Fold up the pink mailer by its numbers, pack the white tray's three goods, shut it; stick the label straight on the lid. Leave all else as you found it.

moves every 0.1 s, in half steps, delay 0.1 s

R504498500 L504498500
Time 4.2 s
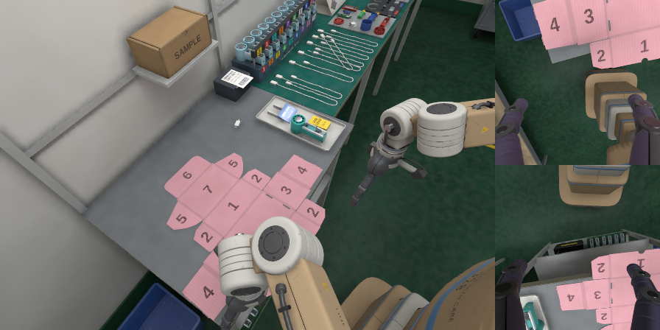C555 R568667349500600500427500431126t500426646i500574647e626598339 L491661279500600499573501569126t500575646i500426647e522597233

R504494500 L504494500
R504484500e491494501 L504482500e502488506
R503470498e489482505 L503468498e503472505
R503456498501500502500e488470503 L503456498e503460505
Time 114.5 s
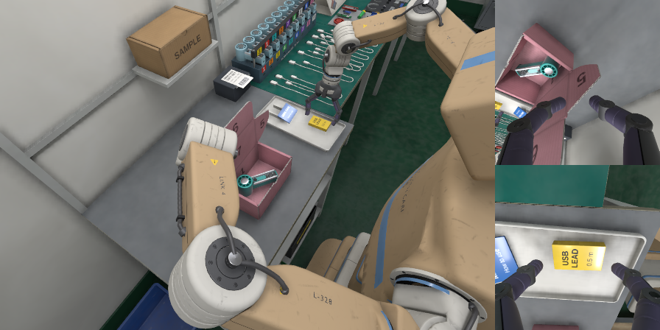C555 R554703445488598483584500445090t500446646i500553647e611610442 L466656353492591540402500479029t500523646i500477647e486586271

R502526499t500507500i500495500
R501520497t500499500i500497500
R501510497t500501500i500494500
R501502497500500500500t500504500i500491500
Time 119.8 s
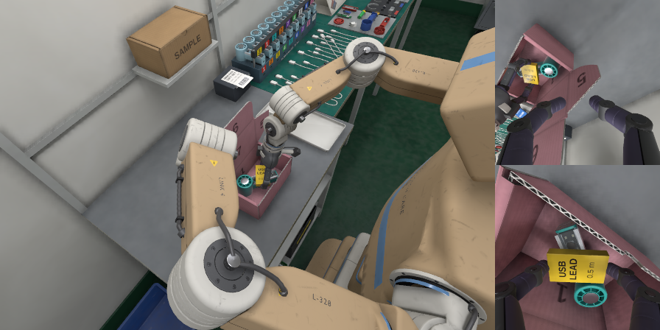C555 R499698380479598500500500400070t500456646i500543647e561612399 L466656353492591540402500479029t500523646i500477647e486586271

R503486501t500495500i500505500
R504466499t500496500
R506450501t500498500
R504442499i500501500
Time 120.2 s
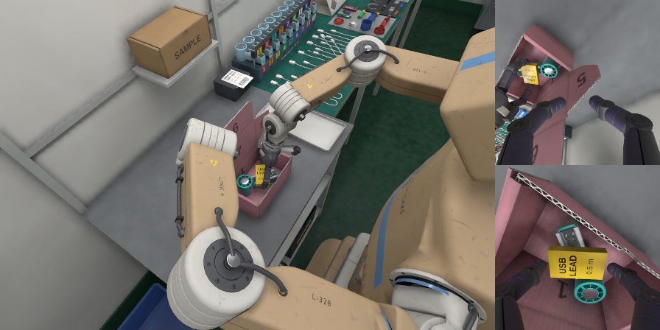C555 R499695380479598500500500400080t500451646i500548647e561610399 L466656353492591540402500479029t500523646i500477647e486586271

R511446509500496500500
R532464544504480502500
R553480575508464504500
R562486588509456506500
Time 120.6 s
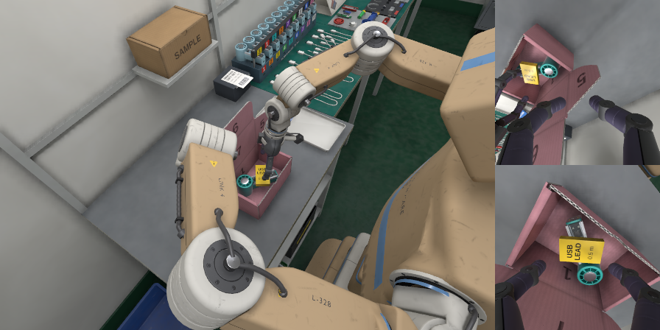C555 R501685383478598500506502400081t500451646i500548646e565604404 L466656353492591540402501479029t500523646i500477647e486586271

R562486588509456506500
R556488590509458506500e572482570
R550494592509458503500e569488559
R541500596508460504500e564500551
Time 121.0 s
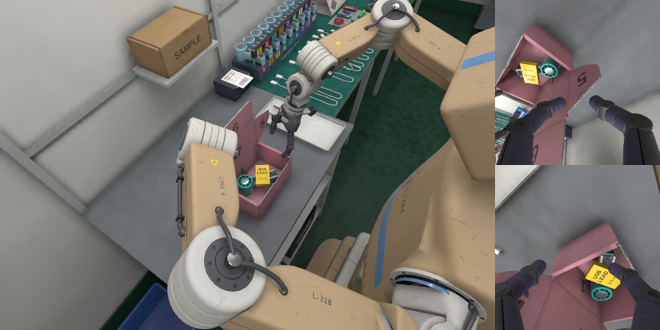C555 R513682402473596499537509407081t500451646i500548646e580600423 L466656353492591540402500479029t500523646i500477647e486586271

R532506601508462504500
R525510601508466504500
R521512602509466506500
R520514600509466506500
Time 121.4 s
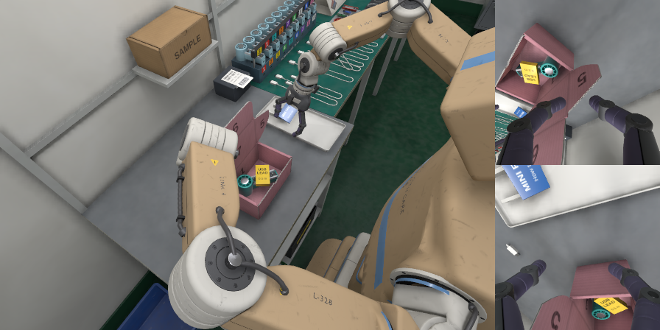C555 R520684423471596497560516422081t500451646i500548646e593601432 L466656353492591540402500479029t500523646i500477647e486586271

R518514601509466506500
R519512599508466504500
R519516596508468504500
R516530581508472504500
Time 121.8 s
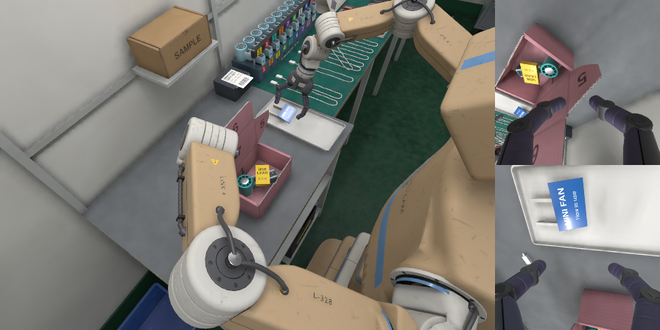C555 R523687443468595494575521437081t500451646i500548646e598604436 L466656353492591540402500479029t500523646i500477647e486586271

R513544561508480504500
R507554532506490501500
R504552509503496501500
R502532499
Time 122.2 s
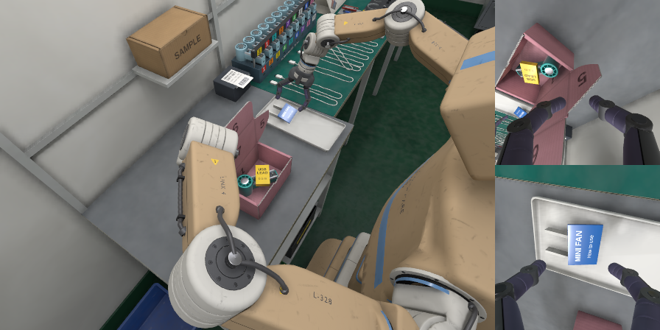C555 R526697459468594493585525453081t500451646i500548646e595611436 L466656353492591540402500479029t500523646i500477647e486586271

hold
hold
hold
hold
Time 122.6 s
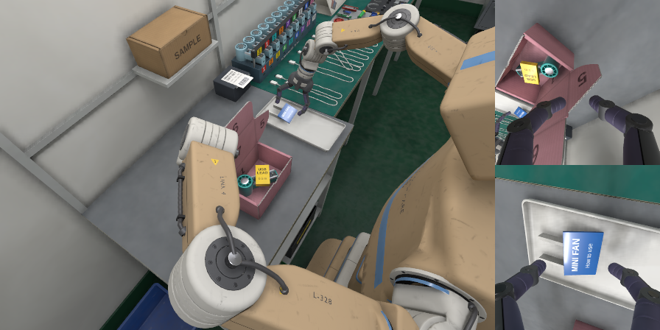C555 R526701460467594493585526454081t500451646i500548646e595614436 L466656353492591540402500479029t500523646i500477647e486586271

R502496496 L501498497
R500494493 L499498496
hold
hold
hold
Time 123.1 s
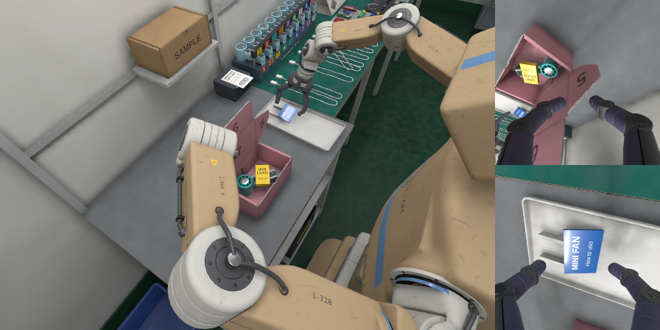C555 R526701459467594493585526454081t500451646i500548646e595613436 L466656353492591540402500479029t500523646i500477647e486586271

R502510496t500507500i500493500
R502524496t500512500i500488500
R502526499t500511500i500488500
R502520499t500510500i500488500
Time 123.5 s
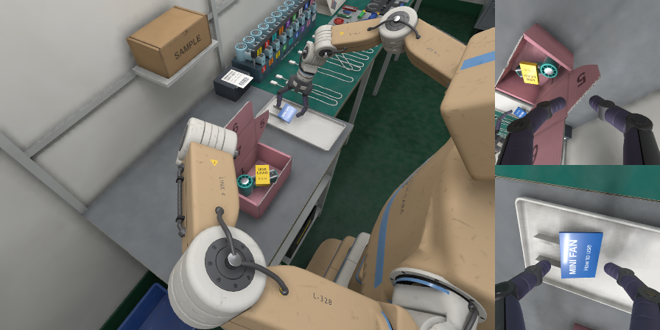C555 R526704459467594493585526454065t500459646i500541647e594615436 L466656353492591540402500479029t500523646i500477647e486586271

R502510496t500511500i500488500
R502502496t500501500i500497500
Rt500505499i500493499
Ri500492499
Rt500507499i500492499
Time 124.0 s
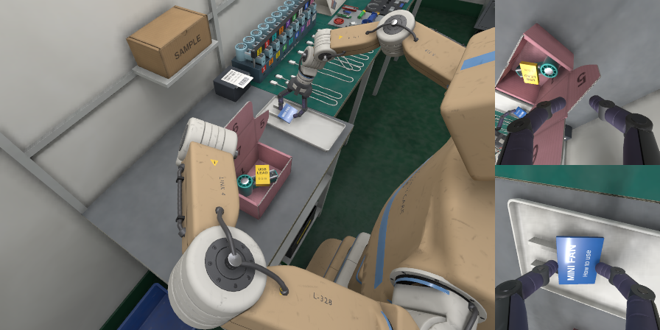C555 R526707459467594493585526454046t500467646i500530646e594617436 L466656353492591540402500479029t500523646i500477647e486586271

Ri500492499
Rt500507499
R502494496
R502488496
R502482496t500506499i500491498
R501476497t500506499i500491498
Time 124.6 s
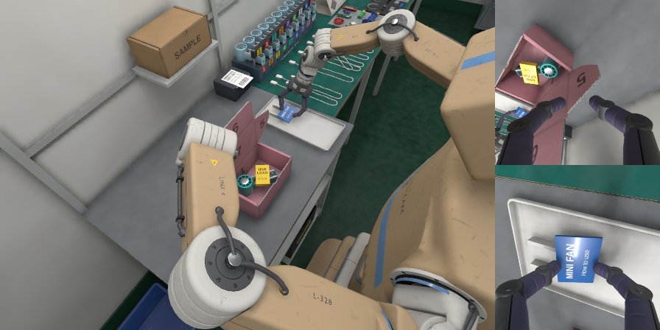C555 R526706459467594493585526454038t500472645i500526646e594617436 L466656353492591540402500479029t500523646i500477647e486586271

R502480496t500504500i500494499
R502488496t500503500i500497500
hold
Ri500497499
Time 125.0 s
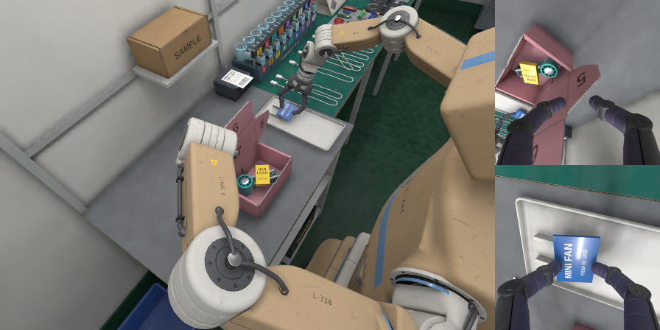C555 R526703459467594493585526454037t500472646i500526646e595615436 L466656353492591540402500479029t500523646i500477647e486586271

Rt500502499
R503494498
R503490498
R502484496
R502476496
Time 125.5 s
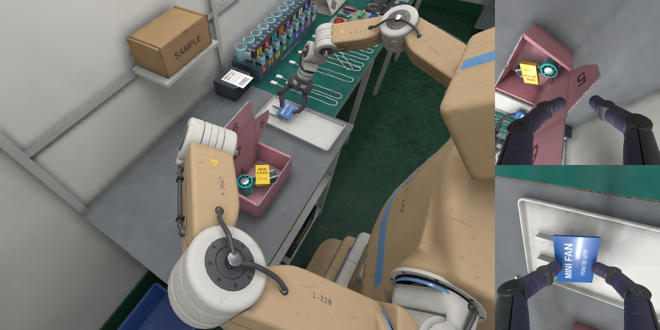C555 R526702459467594493585526454037t500472646i500526646e595614436 L466656353492591540402500479029t500523646i500477647e486586271

R502460496
R503444493
R504442471499506498500
R507446442496512498500
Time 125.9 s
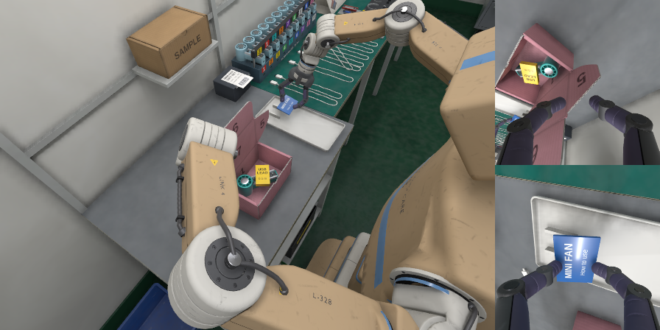C555 R526693458467594493584526453037t500472646i500526646e596610436 L466656353492591540402500479029t500523646i500477647e486586271

R511460417495518496500
R512474404495522496500
R512480397494524495500t500503499i500495499
R512482393494524495500t500504499i500494498
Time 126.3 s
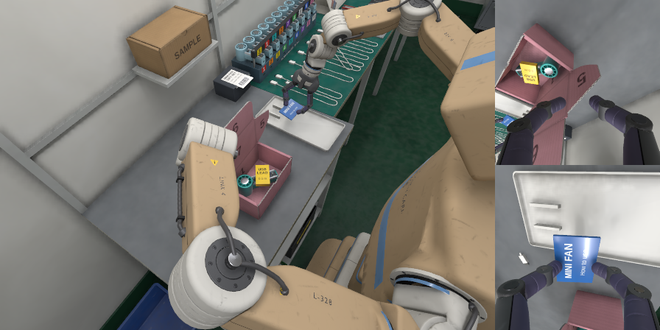C555 R528686441468595495577523441037t500472646i500526646e602604438 L466656353492591540402500479029t500523646i500477647e486586271

R505482393492526496500t500505499i500493498
R497484393492528496500i500492498
R482488396491532494500t500506499i500491498
R466492400490538492500
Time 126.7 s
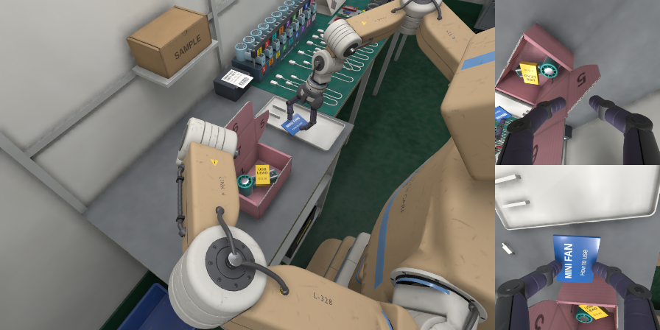C555 R528683419470595497565518426037t500472646i500526646e600602436 L466656353492591540402500479029t500523646i500477647e486586271

R453494406487542492500
R445496409487542492500
R443498413490542492500e416500429
R443498416491540494500e421500423
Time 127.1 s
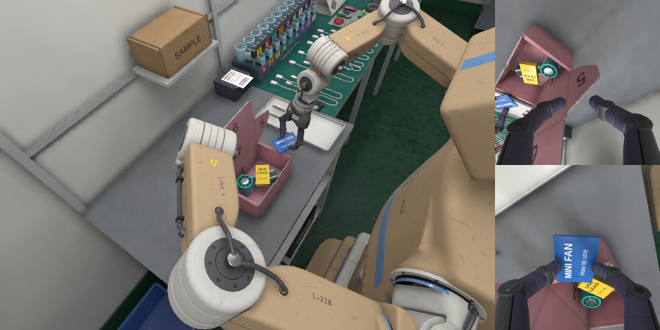C555 R517683399475597497540507409037t500472646i500526646e584601426 L466656353492591540402500479029t500523646i500477647e486586271

R440500422492534496500
R438500433493526497500
R438504441496518498500
R437508446497514499500t500505499i500493498
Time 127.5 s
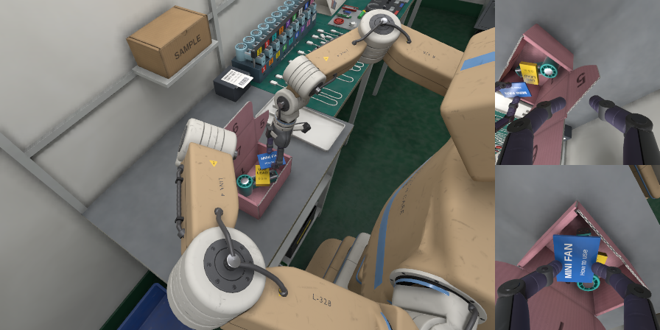C555 R504683384479598497518501402037t500472646i500526646e568602410 L466656353492591540402500479029t500523646i500477647e486586271

R449524464498510501500t500506499i500492498
R464542483498506501500
R482542498
R496530501t500506498
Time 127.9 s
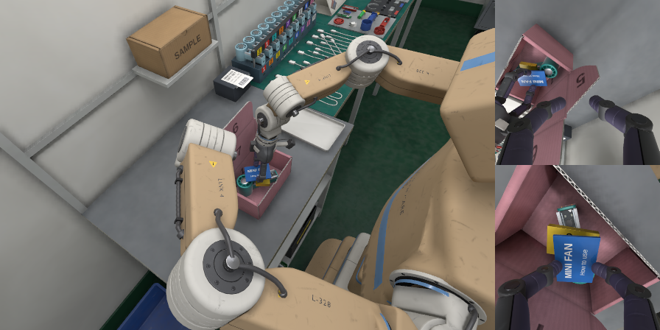C555 R494690377480598497512500401037t500472646i500526646e560608394 L466656353492591540402500479029t500523646i500477647e486586271

R503514501t500505498
Rt500503499i500496499
R503500501t500502499i500497499
hold
